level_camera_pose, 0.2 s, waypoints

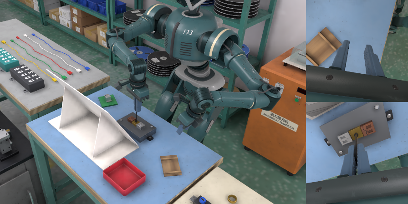R -46 840 1142, 0 100 0, -56 0 83, 5. L 141 838 1003, -25 93 28, 73 -1 69, 30. Base. Camera 956, 1 58 82, 100 -2 0
R488710535500600500444500583005 L535710501475593528573499569030 B500500500

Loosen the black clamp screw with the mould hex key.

R488710536500600500412500547000 L535709501
